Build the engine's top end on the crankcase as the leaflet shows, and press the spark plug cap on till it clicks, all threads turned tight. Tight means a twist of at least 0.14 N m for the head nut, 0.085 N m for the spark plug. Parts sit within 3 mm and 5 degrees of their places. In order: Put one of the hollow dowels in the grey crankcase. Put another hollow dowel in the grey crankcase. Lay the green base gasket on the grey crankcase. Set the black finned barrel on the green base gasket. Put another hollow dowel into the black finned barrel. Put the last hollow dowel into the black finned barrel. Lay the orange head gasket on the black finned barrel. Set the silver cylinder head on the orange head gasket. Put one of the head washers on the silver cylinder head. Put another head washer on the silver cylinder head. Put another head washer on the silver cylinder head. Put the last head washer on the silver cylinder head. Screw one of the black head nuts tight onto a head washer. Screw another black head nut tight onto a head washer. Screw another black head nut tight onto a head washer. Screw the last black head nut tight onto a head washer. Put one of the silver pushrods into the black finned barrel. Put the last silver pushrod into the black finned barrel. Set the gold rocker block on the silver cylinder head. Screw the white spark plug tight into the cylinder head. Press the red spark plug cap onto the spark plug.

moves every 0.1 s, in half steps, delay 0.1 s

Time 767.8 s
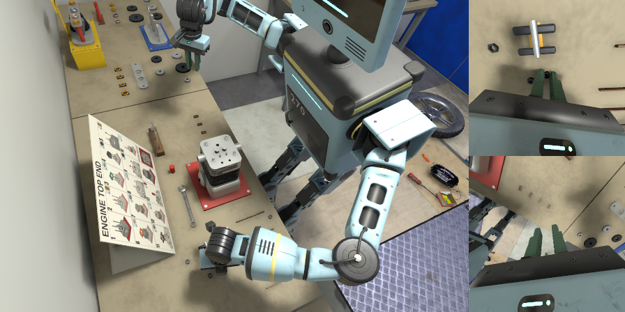C554 R471668466500600500407500537021e495637534 L502734308500600500599500513012e576662294

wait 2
L500482500
L500458502
L498422508
L497398522
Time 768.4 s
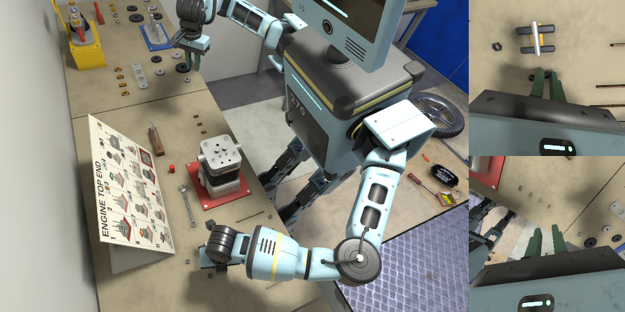C554 R471668466500600500407500537021e495637534 L502728308500600500599500513012e577659293

L492384543
L488388565
L484398585
L482412599e453460524
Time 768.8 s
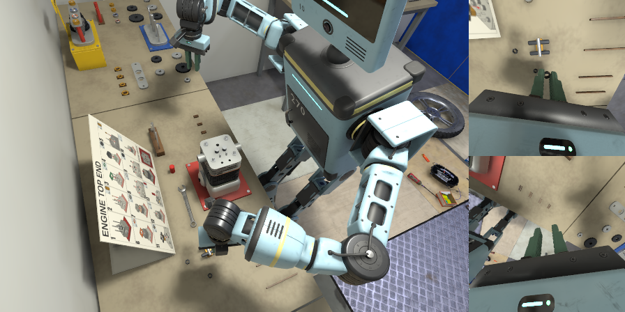C554 R471668466500600500407500537021e495637534 L500703318500600500599500513012e572650294

L480426608e445462532
L479436614
L479446620
L478452626502500500500
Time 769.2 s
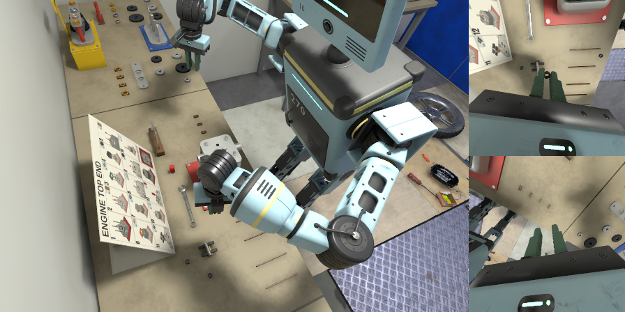C554 R471668466500600500407500537021e495637534 L496688342500600500599500513012e558643303

L477460628
L477466628
L478474624
L479478620
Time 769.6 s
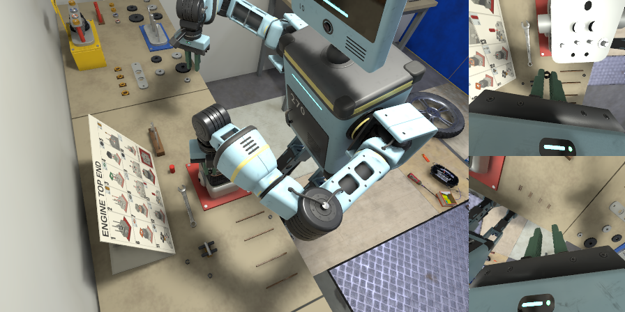C554 R471668466500600500407500537021e495637534 L491680369500600500599500513012e544639319

L483486603
L486490583
L489498555
L494506532
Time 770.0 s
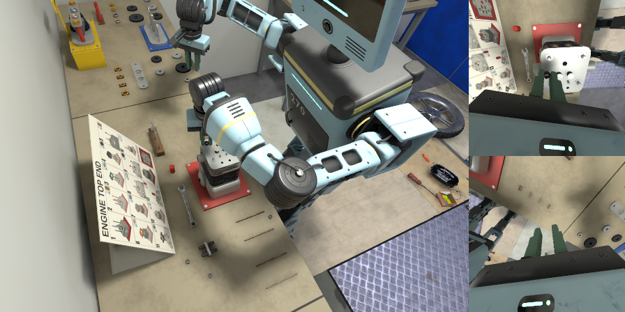C554 R471668466500600500407500537021e495637534 L488677388500600500599500513012e537637331

L497516514
L499522504
L500516500
hold
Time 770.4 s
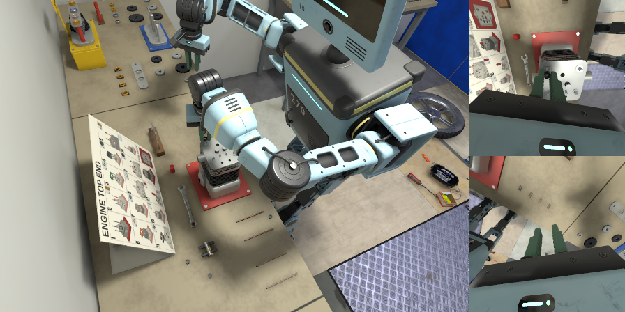C554 R471668466500600500407500537021e495637535 L487680393500600500599500513012e535638334

hold
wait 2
L502502499
L502504499
L502506499
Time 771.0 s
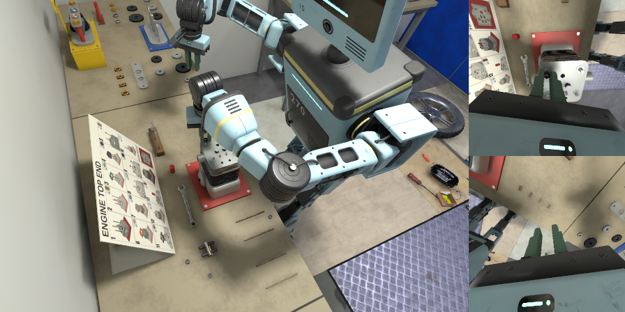C554 R471668466500600500407500537021e495637535 L487681393500600500599500513012e535638333

L502510499
L500512498
L500512500
L500512500
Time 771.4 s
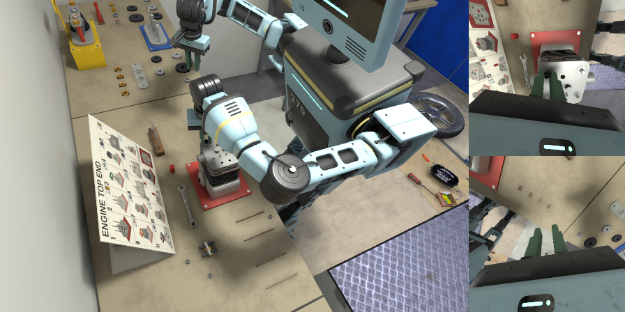C554 R471668466500600500407500537021e495637535 L488683392500600500599500513012e535640333

L500512500
L500500500
hold
hold
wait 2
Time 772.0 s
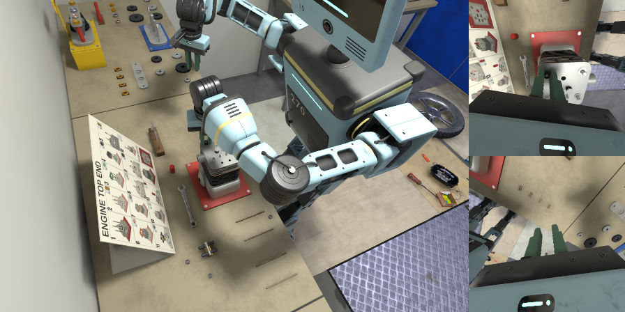C554 R471668466500600500407500537021e495637535 L487684392500600500599500513012e535640333

hold
L500500500500506500500
L500500500500538500500
L500500500500576500500
L500500498500602502500
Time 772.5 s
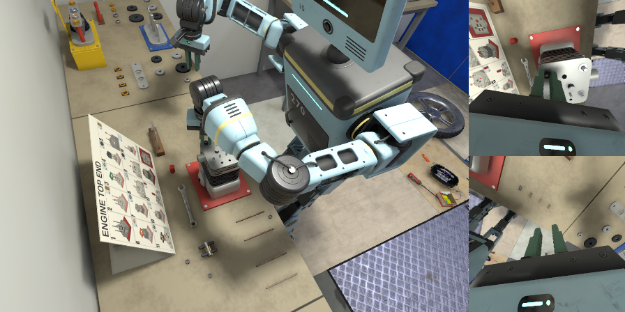C554 R471668466500600500407500537021e495637535 L487684392500600500600500494012e535640333

L500500498500614502500
L500500498500618502500
L500500498500620502500
L500500498500620502500
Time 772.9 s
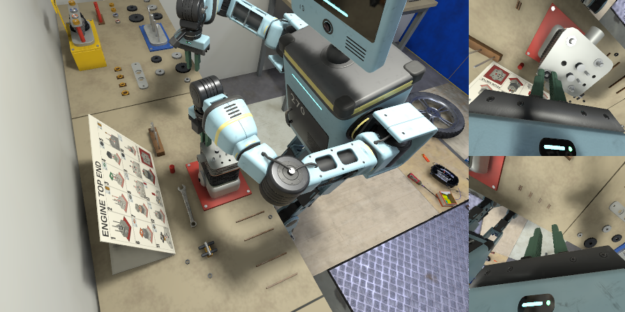C554 R471668466500600500407500537021e495637535 L488684392500600501562501421012e535641333

L500500498498620501500
L500500498498620501500
L500500498500620500500
L500500498500618500500
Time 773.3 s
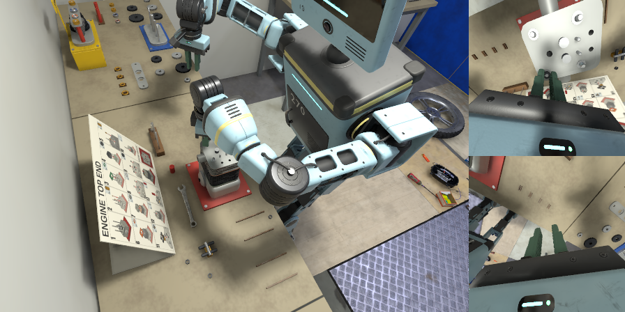C554 R471668466500600500407500537021e495637535 L488684392500600500467500406012e535641333

L500500498500620502500
L500500498500620502500
L500500500500620502500
L500500500498620500500
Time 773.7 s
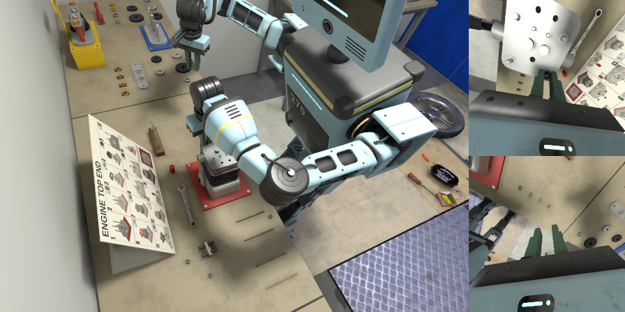C554 R471668466500600500407500537021e495637535 L487684392500600501406500466012e535642332

L500500500498620500500
L500500500500620502500
L500500500500618502500
L500500500500618500500
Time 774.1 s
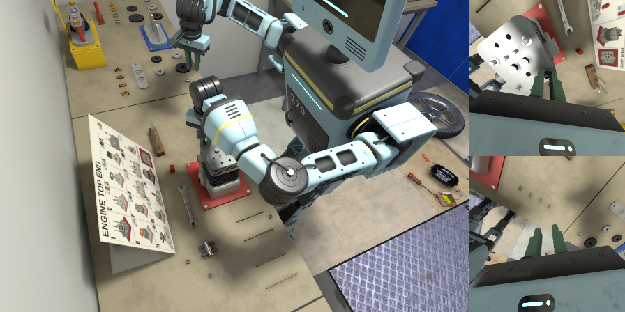C554 R471668466500600500407500537021e495637535 L487684392500600500414500552012e535642333

L500500500500620500500
L500500500500620500500
L500500500500620500500
L500500500500618502500
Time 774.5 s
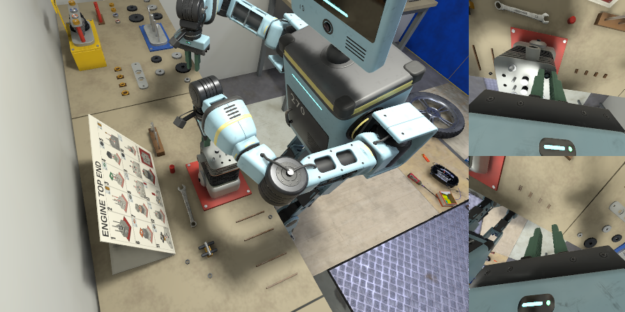C554 R471668466500600500407500537021e495637535 L487684392500600500486500599012e535642333

L500500500500610502500
L500500500500568500500
L500500500500526500500
hold
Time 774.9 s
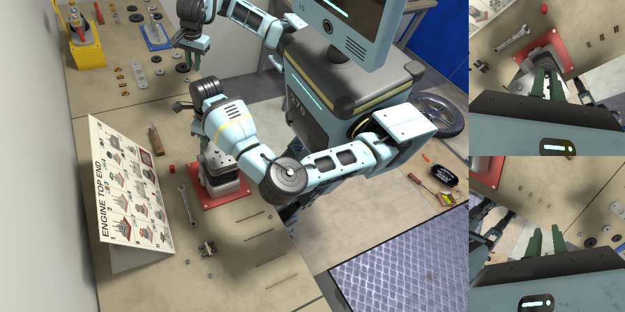C554 R471668466500600500407500537021e495637535 L487684392500600500538500593012e535642333

hold
L500500500500500500510
L500500500500500500508
hold
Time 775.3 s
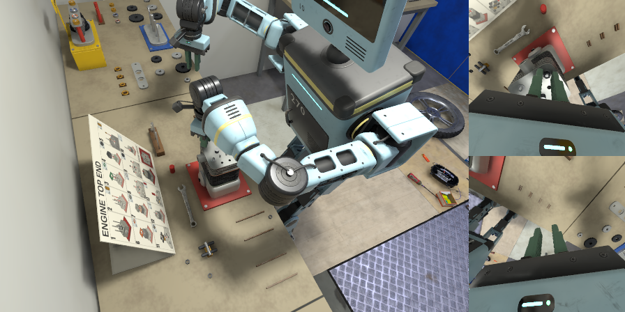C554 R471668466500600500407500537021e495637535 L487684392500600500538500592020e535642333

hold
L500500500500494500500
L500500500500460500500
L500500500500422500500e500492498
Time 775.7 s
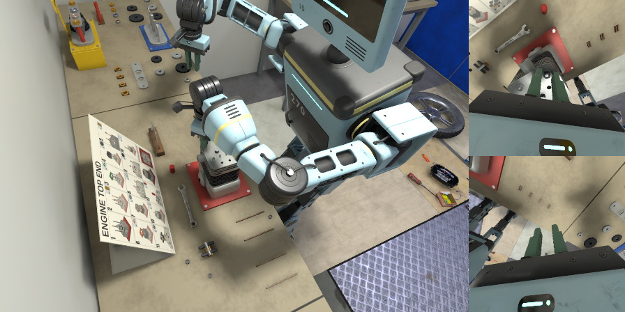C554 R471668466500600500407500537021e495637535 L487684392500600500527500596020e535642333

L500500500500398500500e503474497
L500500498500388498500
L500498500502382499500
L502502500502380499500
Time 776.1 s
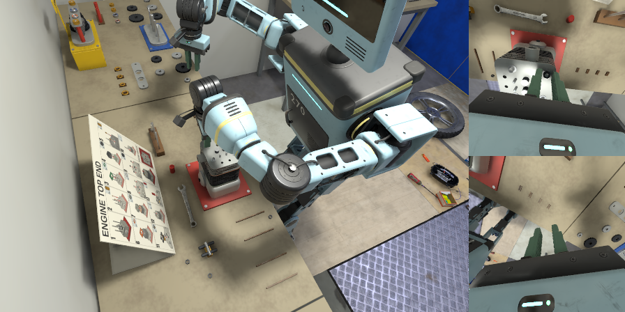C554 R471668466500600500407500537021e495637535 L487684392500600500449500586020e535639333

L500500500500380500500
L500500500500380500500
L500500500500380500500e502488500
L500500500500380498500
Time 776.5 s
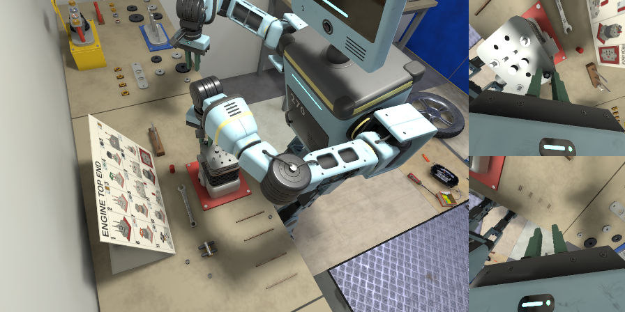C554 R471668466500600500407500537021e495636535 L487684392500600500401500514020e536638332

L500498500500380498500
L500502500500382500500
L500500500500380500500
L500500500500380500500
